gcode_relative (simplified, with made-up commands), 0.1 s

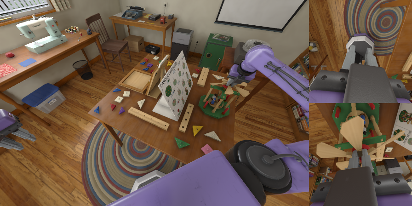R 375 -602 1007, 25 -26 -93, 75 66 2, 11. L 399 330 1051, 0 0 -100, 50 -87 0, 27. Base. Camera 106 -28 1428, 57 -24 -79, -39 -92 0

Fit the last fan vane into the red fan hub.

T1 G91 G1 X0.0 Y0.0 Z0.0 A0.0 B0.0 C0.0 S6.9
M100 (base) -0.4 0.0 0.0
